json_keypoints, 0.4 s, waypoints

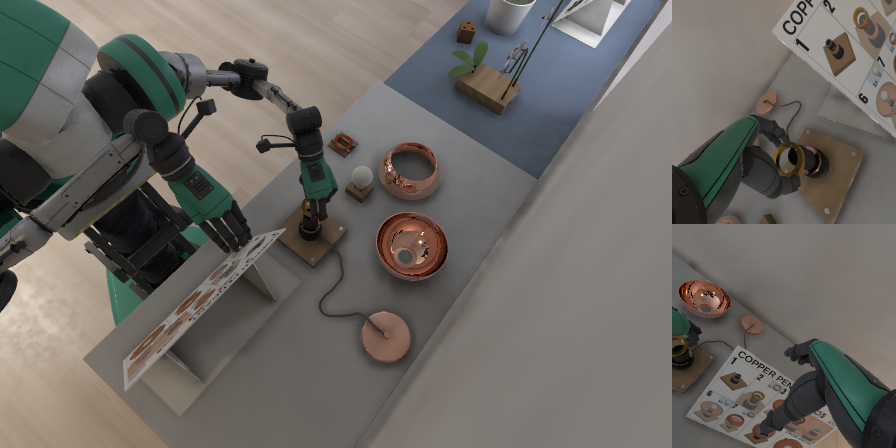R 424 75 363, 0 0 -100, 100 0 0, 96, tips 15 -12 123, 21 106 124, 4 106 125, -13 107 122, -28 104 102. L 454 303 147, 0 0 -100, -87 50 0, 51, tips 15 -14 125, 24 -80 126, 6 -80 125, -10 -43 56, -22 -42 51. Base. Camera 790 -115 1100, -24 39 -89, 78 63 6
{"right": {"points": [424.4, 75.0, 483.4, 366.3, 75.0, 363.5, 482.3, 75.0, 363.3], "thumb": [14.9, -12.0, 123.1], "index": [21.1, 105.6, 124.2], "middle": [3.9, 106.3, 125.3], "ring": [-12.5, 106.7, 121.6], "little": [-28.2, 104.3, 102.2]}, "left": {"points": [453.7, 303.1, 266.5, 423.2, 321.0, 146.5, 484.6, 285.7, 146.5], "thumb": [15.4, -14.2, 124.5], "index": [23.8, -79.6, 125.5], "middle": [6.5, -80.5, 125.1], "ring": [-10.1, -43.5, 55.6], "little": [-22.2, -41.8, 50.6]}, "base": [0.0, 0.0, 0.000]}

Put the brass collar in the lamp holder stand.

{"right": {"points": [424.5, 74.9, 483.4, 366.4, 74.8, 363.4, 482.4, 74.8, 363.3]}, "left": {"points": [457.1, 292.3, 265.3, 433.0, 306.5, 145.3, 481.9, 278.5, 145.4], "thumb": [15.1, -25.8, 123.2], "index": [22.7, -75.0, 124.9], "middle": [6.4, -73.9, 124.0], "ring": [-10.3, -43.7, 55.4], "little": [-21.9, -41.8, 50.5]}}
